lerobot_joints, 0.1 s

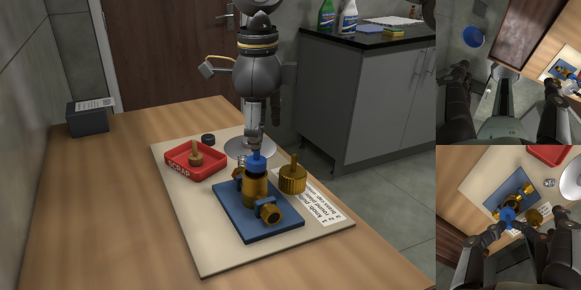R joints -22 125 21 117 -69 26 -75, 431 -409 167, 0 1 -100, -86 -51 -1, 6, tips 0 -12 144, 23 81 144, 0 12 146, -23 81 143. L joints 147 -12 -142 61 -67 78 -118, 556 -11 392, 0 0 -100, 0 -100 0, 126, tips 0 76 145, 23 -74 147, 0 -74 147, -23 -74 147. Torso joints 698. Camera 794 -105 428, -58 -65 -50, -72 69 -5
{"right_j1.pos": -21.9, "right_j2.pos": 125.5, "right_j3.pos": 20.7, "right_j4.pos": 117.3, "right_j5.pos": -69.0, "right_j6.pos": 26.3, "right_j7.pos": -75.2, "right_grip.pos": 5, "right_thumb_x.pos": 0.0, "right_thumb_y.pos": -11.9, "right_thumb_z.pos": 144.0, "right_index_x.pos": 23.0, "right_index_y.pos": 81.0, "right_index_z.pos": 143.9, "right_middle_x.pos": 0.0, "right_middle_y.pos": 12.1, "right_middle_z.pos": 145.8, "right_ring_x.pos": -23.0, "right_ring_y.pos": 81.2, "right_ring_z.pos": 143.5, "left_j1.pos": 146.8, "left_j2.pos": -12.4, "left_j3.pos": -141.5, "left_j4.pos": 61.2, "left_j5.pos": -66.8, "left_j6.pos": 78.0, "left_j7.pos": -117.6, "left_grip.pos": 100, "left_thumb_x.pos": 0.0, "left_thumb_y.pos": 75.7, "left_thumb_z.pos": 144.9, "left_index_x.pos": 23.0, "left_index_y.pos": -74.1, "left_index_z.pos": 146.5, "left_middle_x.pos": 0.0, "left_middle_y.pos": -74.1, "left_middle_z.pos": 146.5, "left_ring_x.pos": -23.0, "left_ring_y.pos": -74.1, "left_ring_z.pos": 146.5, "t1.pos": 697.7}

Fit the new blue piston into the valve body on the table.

{"right_j1.pos": -21.0, "right_j2.pos": 124.4, "right_j3.pos": 19.2, "right_j4.pos": 117.4, "right_j5.pos": -69.8, "right_j6.pos": 25.6, "right_j7.pos": -73.2, "right_grip.pos": 0, "right_thumb_x.pos": 0.0, "right_thumb_y.pos": -1.3, "right_thumb_z.pos": 139.1, "right_index_x.pos": 23.0, "right_index_y.pos": 78.8, "right_index_z.pos": 145.0, "right_middle_x.pos": 0.0, "right_middle_y.pos": -5.6, "right_middle_z.pos": 137.7, "right_ring_x.pos": -23.0, "right_ring_y.pos": 77.2, "right_ring_z.pos": 145.1, "left_j1.pos": 146.8, "left_j2.pos": -12.5, "left_j3.pos": -141.7, "left_j4.pos": 61.1, "left_j5.pos": -66.7, "left_j6.pos": 78.0, "left_j7.pos": -117.6, "left_grip.pos": 100, "left_thumb_x.pos": 0.0, "left_thumb_y.pos": 75.7, "left_thumb_z.pos": 144.9, "left_index_x.pos": 23.0, "left_index_y.pos": -74.1, "left_index_z.pos": 146.5, "left_middle_x.pos": 0.0, "left_middle_y.pos": -74.1, "left_middle_z.pos": 146.5, "left_ring_x.pos": -23.0, "left_ring_y.pos": -74.1, "left_ring_z.pos": 146.5, "t1.pos": 697.7}
